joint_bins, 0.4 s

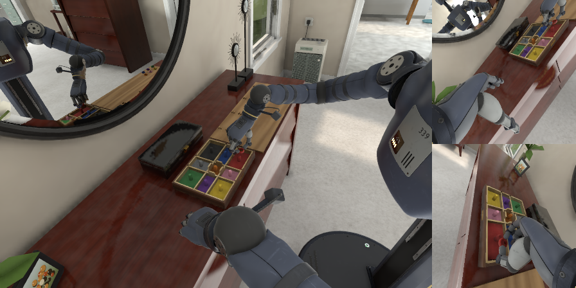R joints 35 46 -35 109 62 -72 -4, 524 -198 836, -1 0 -100, 73 69 -1, 9, tips 18 30 107, 18 63 109, 6 45 65, -10 41 58, -22 41 52. L joints 101 63 -101 109 -90 51 -173, 539 226 951, 0 0 -100, -77 64 0, 96, tips 15 12 123, 21 -106 124, 4 -106 125, -13 -107 122, -28 -104 102. Torso joints 628. Base. Camera 443 475 1461, 19 -73 -65, -98 -18 -9

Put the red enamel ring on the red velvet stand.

133 121 124 122 131 127 118 0 128 128 128 128 128 128 128 128 128 128 128 128 128 128 128 128 128 128 128 128 128 128 255 128 128 128 128 128 128 128 128 128 128 128 128 128 128 128 128 128 128 128
